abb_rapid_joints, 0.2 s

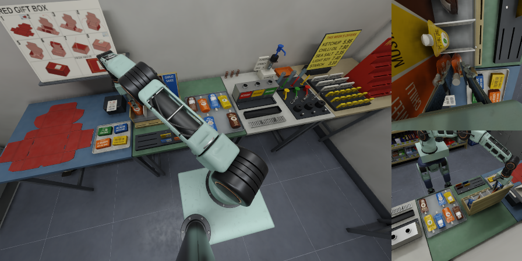R joints -38 71 -13 40 13 70 -71, 609 383 134, 2 0 -100, -98 -17 -2, 26. Torso joints 438. Base. Camera -15 121 757, 49 -10 -87, -20 -98 0
MoveAbsJ [-38.2,70.8,-13.5,39.9,13.0,69.5,-70.7], vmax, fine, tool0;
g_MoveTo 25.7;
Set_torso [438.2];
Set_base [0.0,0.0,0.0];

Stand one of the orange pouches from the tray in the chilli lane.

MoveAbsJ [-38.2,70.9,-13.4,39.7,13.0,69.6,-70.6], vmax, fine, tool0;
Set_base [0.0,0.1,0.0];
